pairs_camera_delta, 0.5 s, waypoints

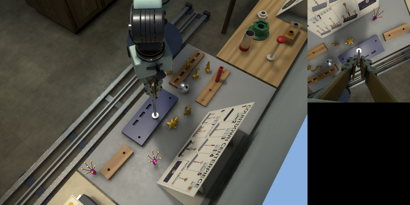R -1 -43 955, 4 48 88, -96 28 -11, 11. Base. Camera 1077, -4 -48 -87

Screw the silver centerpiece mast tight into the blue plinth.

position x=+0 y=+0 z=+0 rotation rx=+0.1 ry=+0.2 rz=+0.0 grip=+15 | base forward=+0 left=+0 turn_left=+0.0
